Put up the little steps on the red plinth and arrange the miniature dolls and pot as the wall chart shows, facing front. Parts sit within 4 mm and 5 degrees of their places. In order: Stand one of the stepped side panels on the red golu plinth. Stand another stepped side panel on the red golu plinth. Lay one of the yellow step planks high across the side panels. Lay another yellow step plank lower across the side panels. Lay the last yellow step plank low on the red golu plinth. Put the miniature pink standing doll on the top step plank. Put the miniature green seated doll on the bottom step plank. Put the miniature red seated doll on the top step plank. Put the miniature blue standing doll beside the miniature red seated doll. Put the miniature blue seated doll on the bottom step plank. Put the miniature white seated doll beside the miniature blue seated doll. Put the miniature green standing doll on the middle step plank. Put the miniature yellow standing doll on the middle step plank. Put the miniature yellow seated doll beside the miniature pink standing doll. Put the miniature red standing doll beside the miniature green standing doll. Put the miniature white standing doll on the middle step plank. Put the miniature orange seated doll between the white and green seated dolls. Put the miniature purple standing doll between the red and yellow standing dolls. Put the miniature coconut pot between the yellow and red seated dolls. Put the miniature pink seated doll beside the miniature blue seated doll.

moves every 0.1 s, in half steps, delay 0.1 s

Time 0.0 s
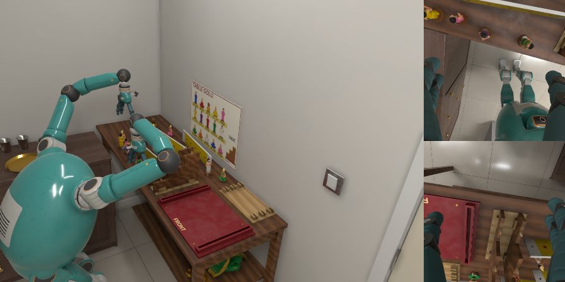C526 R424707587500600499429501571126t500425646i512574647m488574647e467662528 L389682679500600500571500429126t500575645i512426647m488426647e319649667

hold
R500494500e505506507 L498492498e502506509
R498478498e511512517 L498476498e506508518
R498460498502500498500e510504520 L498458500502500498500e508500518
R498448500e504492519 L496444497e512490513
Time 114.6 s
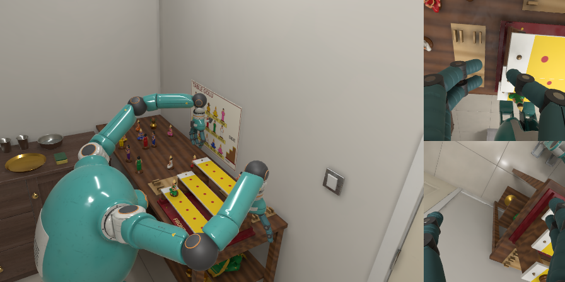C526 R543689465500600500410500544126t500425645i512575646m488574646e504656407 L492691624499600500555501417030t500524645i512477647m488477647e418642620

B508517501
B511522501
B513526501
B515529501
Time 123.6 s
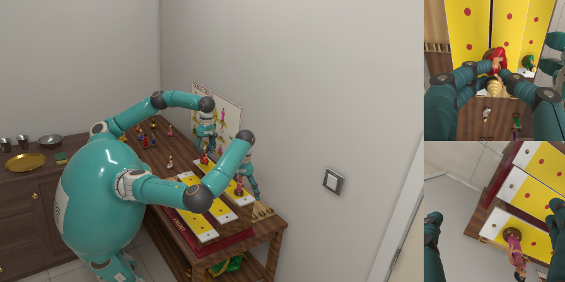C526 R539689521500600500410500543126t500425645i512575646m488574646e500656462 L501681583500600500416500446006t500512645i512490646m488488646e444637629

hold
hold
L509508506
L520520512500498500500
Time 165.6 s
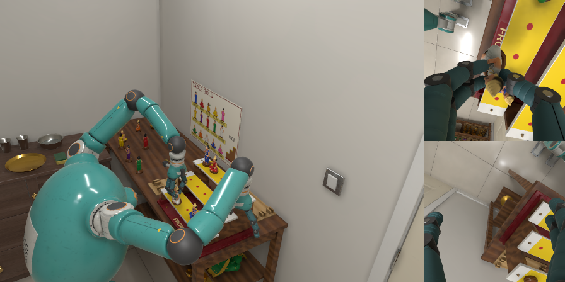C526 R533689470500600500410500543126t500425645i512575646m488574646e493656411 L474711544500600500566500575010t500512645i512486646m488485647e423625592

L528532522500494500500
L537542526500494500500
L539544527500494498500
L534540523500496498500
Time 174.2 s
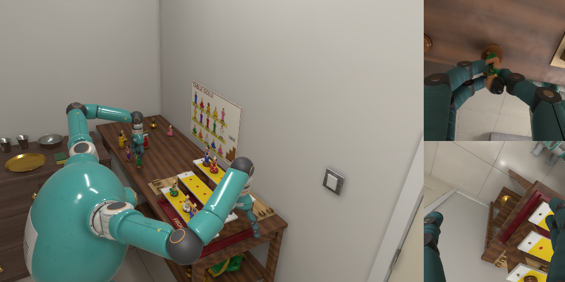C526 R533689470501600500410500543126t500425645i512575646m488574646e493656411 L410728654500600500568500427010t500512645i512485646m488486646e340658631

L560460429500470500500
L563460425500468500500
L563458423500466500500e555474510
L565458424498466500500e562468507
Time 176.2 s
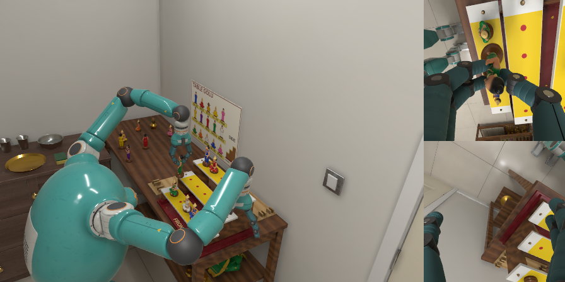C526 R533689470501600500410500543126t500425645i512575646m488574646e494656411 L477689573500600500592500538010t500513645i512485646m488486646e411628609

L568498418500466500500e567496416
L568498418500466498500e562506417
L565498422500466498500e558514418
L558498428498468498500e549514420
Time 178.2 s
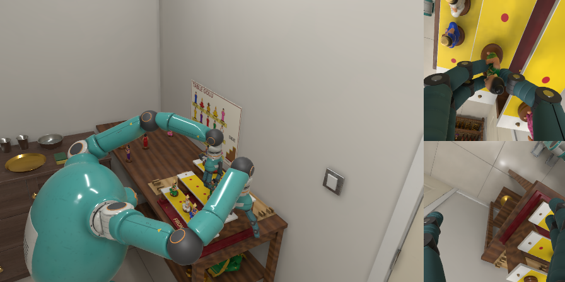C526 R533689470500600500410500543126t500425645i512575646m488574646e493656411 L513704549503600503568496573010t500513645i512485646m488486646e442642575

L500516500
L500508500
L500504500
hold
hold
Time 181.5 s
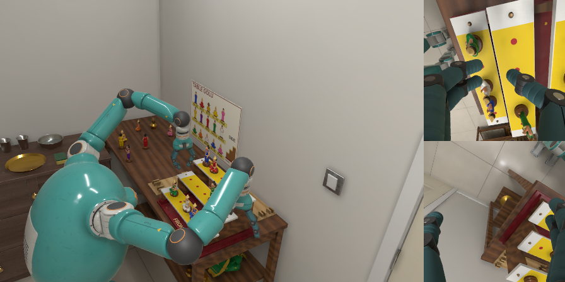C526 R533689470500600500410500543126t500425645i512575646m488574646e493656411 L475699585503600501596496529029t500524645i512478646m488477646e406632616

L426518572502530502500e415516543
L426518570502530502500
L424516570500530502500
L424518570500530502500
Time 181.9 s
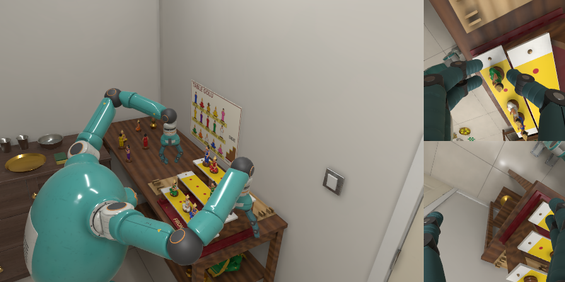C526 R533689470501600500410500543126t500425645i512575646m488574646e493656411 L457704602503600500600497503029t500524645i512478646m488477646e382639629

L424518572502530502500
L424518572502530502500
L424518570502530502500e412528508
L424518570502530502500
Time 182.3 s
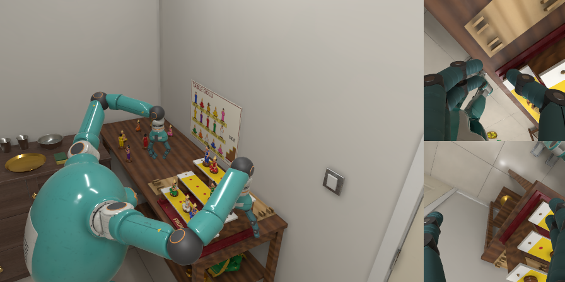C526 R533689470500600500410500543126t500425645i512575646m488574646e493656411 L440708618502600499598498481029t500524645i512478646m488477646e363646633

L426518570500530500500
L424520572500530502500
L424518570502530502500
L424518570502530502500
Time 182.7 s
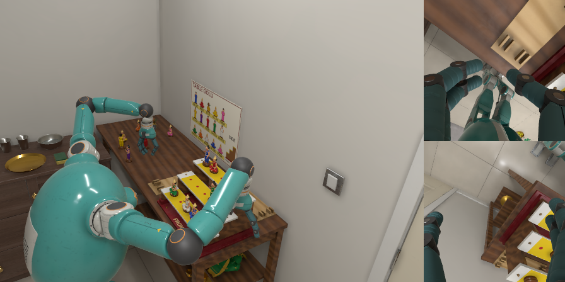C526 R533689470500600500410500543126t500425645i512575646m488574646e493656411 L423712634501600499591498459029t500524645i512478646m488477646e346654632

L424518570502530500500
L424518570502530500500
L424518572502530502500
L426518570502530502500
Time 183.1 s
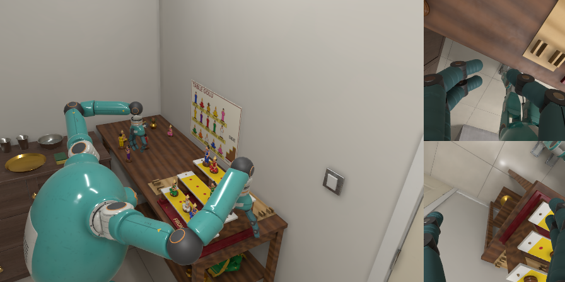C526 R533689470500600500410500543126t500425645i512575646m488574646e493656411 L407716649501600499580498440029t500524645i512478646m488477646e333659628

L426518570502530500500e464522484
L424516570502530500500e468522485
L424516570502532500500e474516486
L424518570500532502500e484508490
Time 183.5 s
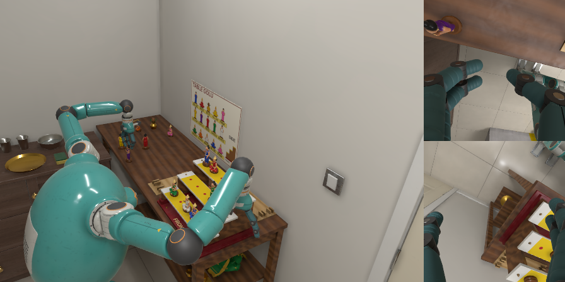C526 R533689470500600500410500543126t500425645i512575646m488574646e493656411 L391719665501600499565499424029t500524645i512478646m488477646e326663624

L426520568502530502500e489506494
L429518565502528500500e491504494
L440514553502524500500e498502500
L460508536502516502500e504498503
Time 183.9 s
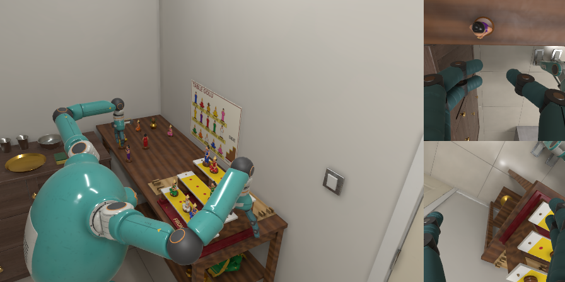C526 R533689470500600500410500543126t500425645i512575646m488574646e493656411 L375723679501600499547499412029t500524645i512478646m488477646e325664624

L479504520502510502500e504500503
L492502509
hold
hold
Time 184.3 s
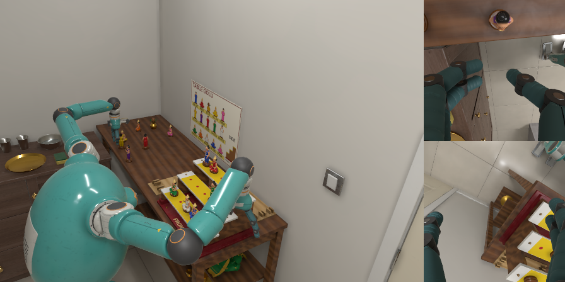C526 R533689470500600500410500543126t500425645i512575646m488574646e493656411 L370724683500600500541500409029t500524645i512478646m488477646e325664624

hold
B501502500
B503506500
B505512500
B508518500
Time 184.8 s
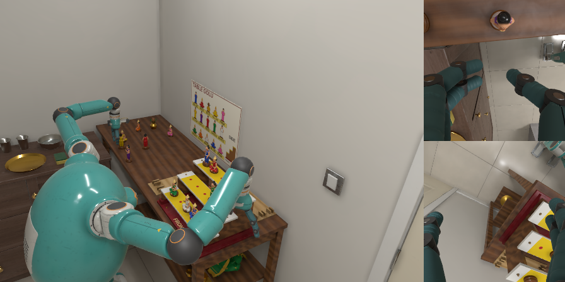C526 R533689470500600500410500543126t500425645i512575646m488574646e493656412 L371724684500600500541500409029t500524645i512478646m488477646e325664625

B510524500
B512528500
B513532500
B514534500
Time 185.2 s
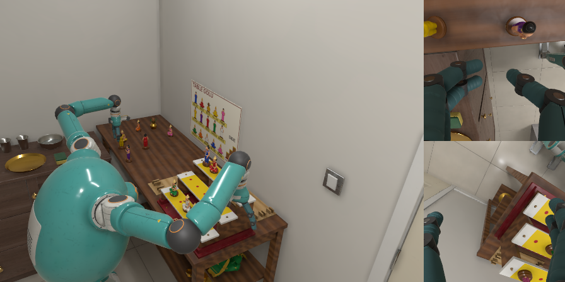C526 R531689483500600500410500543126t500425645i512575646m488574646e491656426 L368724696500600500541500409029t500524645i512478646m488477646e322664639

B515535500
B515534499
B514532499
B513530500
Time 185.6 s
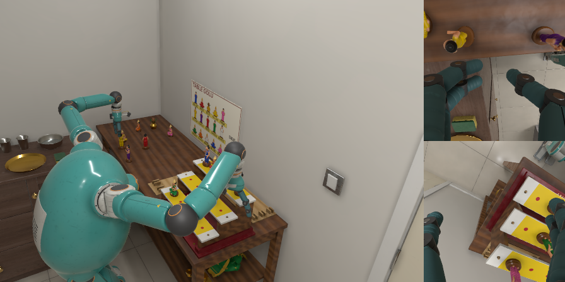C526 R528689497501600500410500543126t500425645i512575646m488574646e489656438 L366724711500600500541500409029t500524645i512478646m488477646e320664651

B511526500
B509521500
B506516500
B504510500
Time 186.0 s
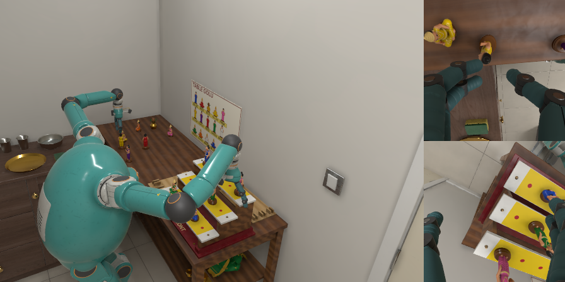C526 R526689511501600500410501543126t500425645i512575646m488574646e486656453 L364724724500600500541500409029t500524645i512478646m488477646e318664666

hold
hold
Lt500501500i500498500m500499500 B500500500
L500508498500502500500
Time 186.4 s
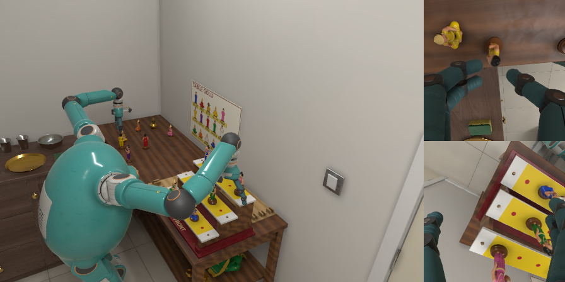C526 R526689512500600500410500543126t500425645i512575646m488574646e486656454 L364724726500600500541500409029t500524645i512478646m488477646e318664667

L502522502500504500500
L502536502500504500500
L502544500500504500500
L502548500
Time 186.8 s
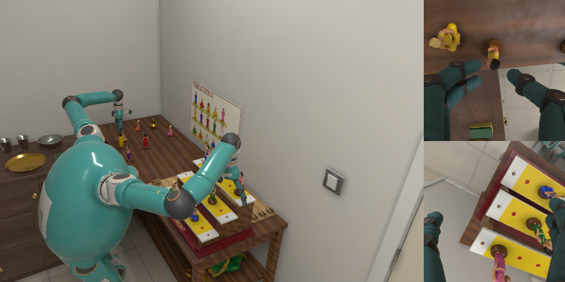C526 R525689513500600500410500543126t500425645i512575646m488574646e486656454 L364728726500600500539500408032t500525645i512476646m488476646e318664667

L500548500
L500538500
L500526500
hold
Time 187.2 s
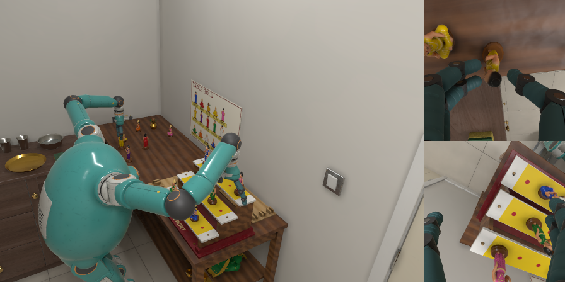C526 R526689512500600500410500543126t500425645i512575646m488574646e486656454 L364739726500600500538500408032t500525645i512476646m488476646e320663668

hold
L500500500
hold
L500500500t500496500i500503500m500503500
Lt500495500i500504500m500504500
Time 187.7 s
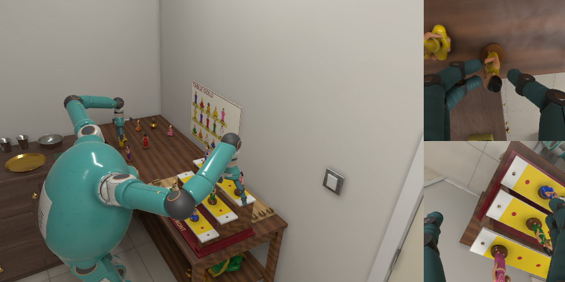C526 R526689512500600500410500543126t500425645i512575646m488574646e486656454 L364740726500600500538500408032t500525645i512476646m488476646e320663668

Lt500495500m500504500
Lt500495500i500504500m500504500
Lt500495500i500504500m500504500
Lt500495500m500504500
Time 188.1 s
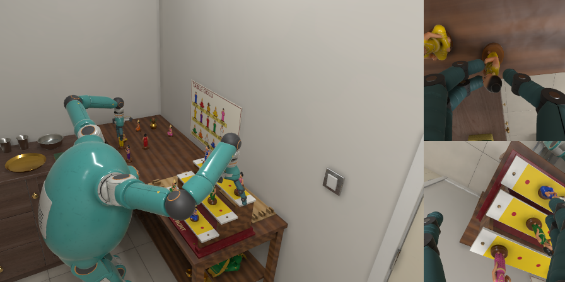C526 R526689512500600500410500543126t500425645i512575646m488574646e486656454 L364740726500600500538500408021t500519645i512480646m488481646e320663668

Lt500495500i500504500m500504500
Lt500495500i500504500m500504500
Lt500495500i500504500m500504500
Lt500499500i500499500m500501500
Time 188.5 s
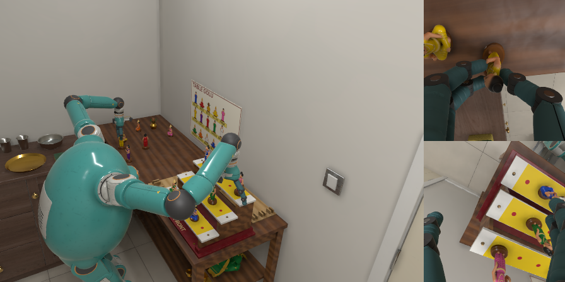C526 R526689512500600500410500543126t500425645i512575646m488574646e486656454 L364740726500600500538500408012t500513646i512484647m488485647e320663668

Lt500496498i500503499m500503499
Lt500492496i500506498m500506498
L500498500t500489495i500508497m500508497
L500486500
L502470498i500508498m500509497
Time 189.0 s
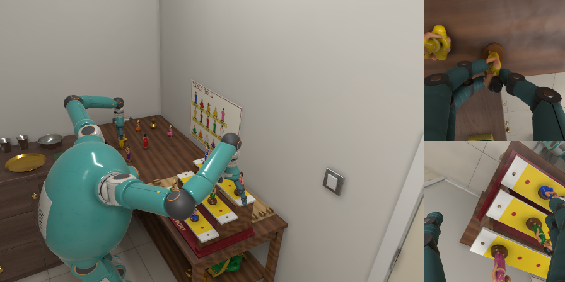C526 R526689512500600500410500543126t500425645i512575646m488574646e486656454 L364740726500600500538500408010t500512645i512484646m488485647e320663668

L506446493500498500500i500508498
L514430482500492500500
L529432461500484500500
L545440442500476500500
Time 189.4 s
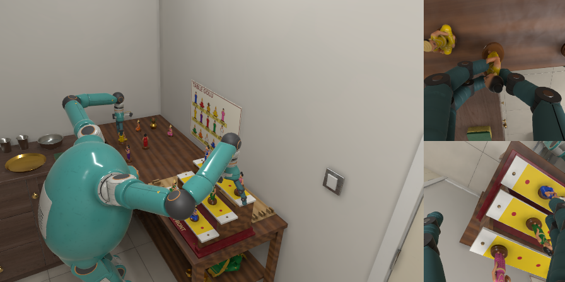C526 R526689512501600500410500543126t500425645i512575646m488574646e486656454 L367727723500600500542500409010t500512645i512485646m488485646e317663666

L553446433500472500500e493506496
L556446430498470500500
L556446430498470500500
L556446428498470500500
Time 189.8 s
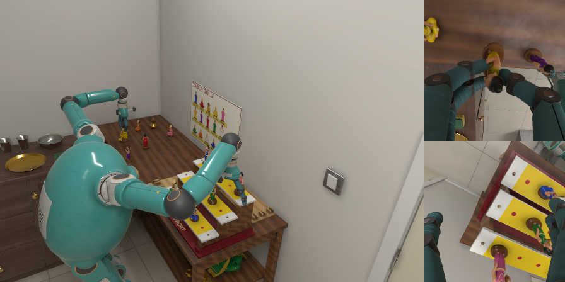C526 R526689512501600500410500543126t500425645i512575646m488574646e486656454 L376716710500600501558500418010t500512645i512485646m488485646e316664666

L558446428500470500500
L558446428500470500500
L558446430498470500500
L556446428498470498500
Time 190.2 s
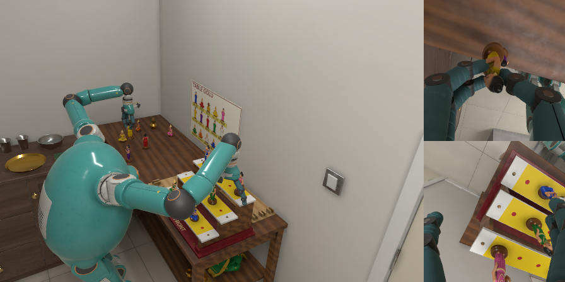C526 R526689512500600500410500543126t500425645i512575646m488574646e486656454 L389705695500600501574501433010t500512645i512485646m488485646e320661668

L558452426498470500500
L561458425498468500500
L563466423498466500500
L564476419498466500500
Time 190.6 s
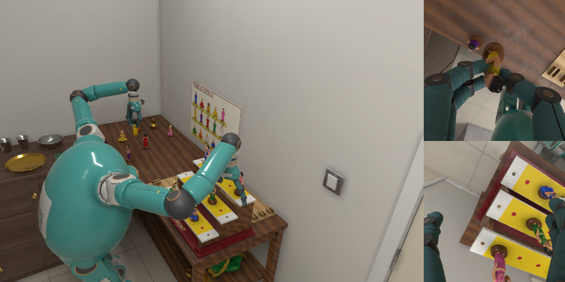C526 R526689512500600500410500543126t500425645i512575646m488574646e486656454 L401694679500600500587501451010t500512645i512485646m488485646e329656672

L564484417498466500500
L564492417500466498500e566464508
L564496417500464498500e569458502
L564496417498464500500e576456498
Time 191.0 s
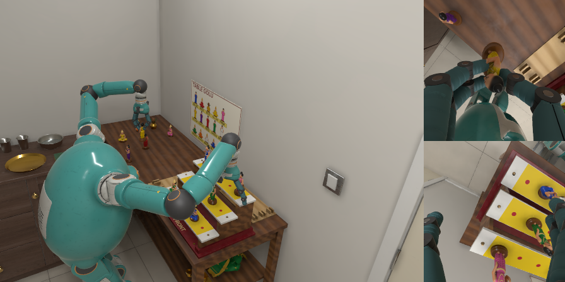C526 R526689512501600500410500543126t500425645i512575646m488574646e486656454 L415691661500600501597500475010t500512645i512485646m488485646e343649675

L566496418498464500500
L566498418498464500500
L564498417498466498500
L564498417500466498500
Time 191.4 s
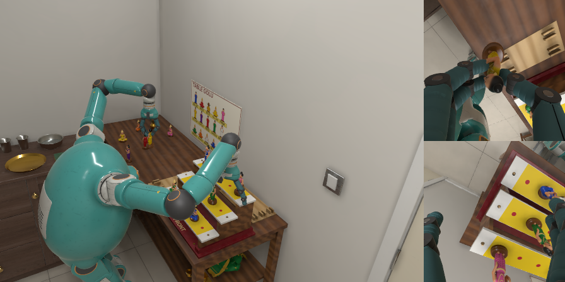C526 R526689512501600500410500543126t500425645i512575646m488574646e486656454 L429690643499600500600501501010t500512645i512485646m488485646e362639673

L564496417498466500500e587460465
L567496416498466500500
L566496418498464498500
L564496417498464498500
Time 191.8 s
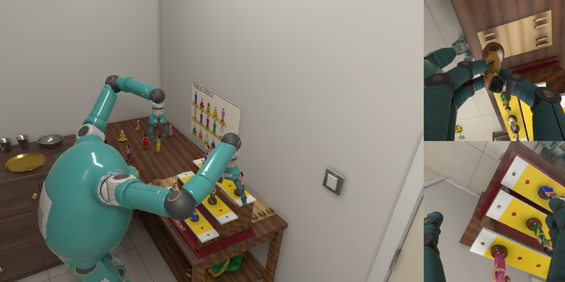C526 R526689512500600500410500543126t500425645i512575646m488574646e486656454 L443690624499600500596501527010t500512645i512485646m488485646e381631666

L564498417500466500500e580472439
L565498416500466500500e578474433
L564498417500466498500e572480429
L564498419498466498500e566486428
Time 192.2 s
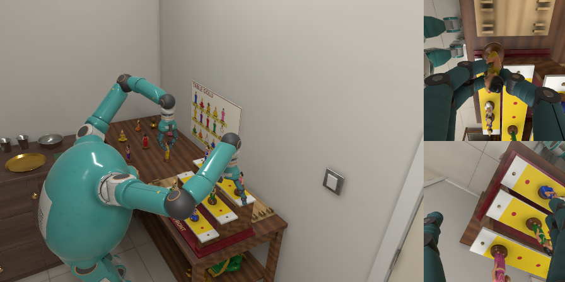C526 R526689512501600500410501543126t500425645i512575646m488574646e486656454 L457689606499600500586501551010t500512645i512485646m488485646e399625653

L561498423498466500500e563492425
L558496426498470498500
L542498445500478498500
L525498467500486498500
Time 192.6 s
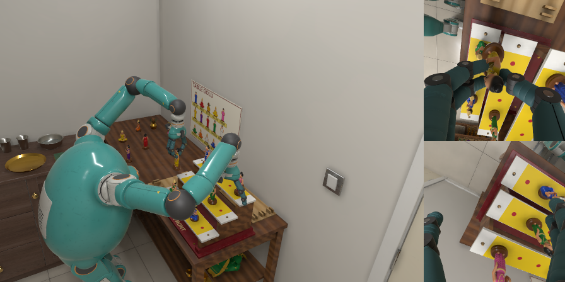C526 R526689512500600500410500543126t500425645i512575646m488574646e486656454 L472689587500600500569500572010t500512645i512485646m488485646e415623633

L511500486
L503500496498498500500
hold
hold
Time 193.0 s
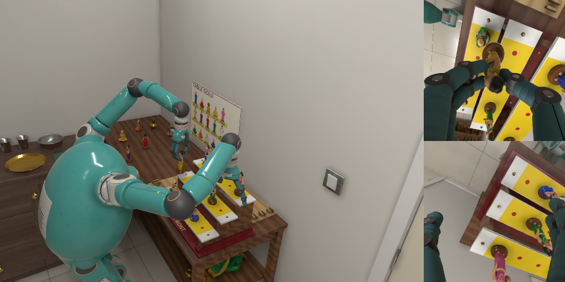C526 R526689512501600500410500543126t500425645i512575646m488574646e486656454 L474689584500600500566500575010t500512645i512485646m488485646e416623631

L509508506
L519518514
L532532523500500498500
L539542529
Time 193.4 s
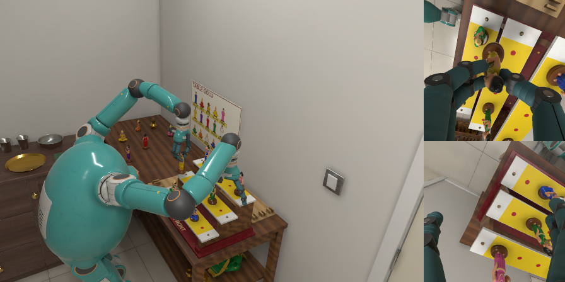C526 R525689512500600500410500543126t500425645i512575646m488574646e486656454 L476690586500600500566500575010t500512645i512485646m488485646e418625632

L541544529
L536540524500498498500
L523534517
L511528508
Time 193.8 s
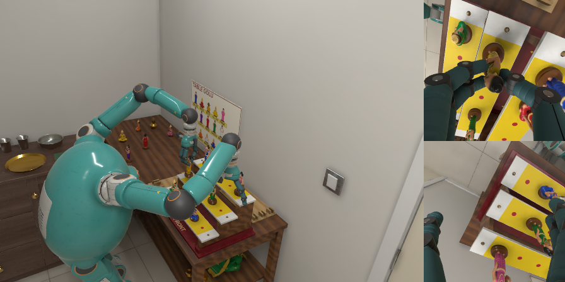C526 R526689512500600500410500543126t500425645i512575646m488574646e486656454 L485700592501600500566499576010t500512645i512485646m488485646e422631633

L504522503
L500518500
L500510500
hold
